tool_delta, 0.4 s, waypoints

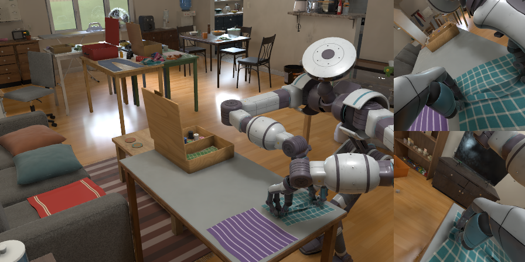R 492 896 1287, 1 100 -1, 59 -1 -81, 0, tips 22 51 151, 30 69 154, 6 67 152. L 324 895 1202, 5 99 -10, 58 -11 -81, 0, tips 22 -52 151, 30 -70 154, 6 -69 152. Base. Camera 915, -1 40 92, 100 3 0

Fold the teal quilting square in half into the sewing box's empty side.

R500500493t501512496i500489496m500498500 L500501494500500500500t501489496i500509497m500502499 B500500500
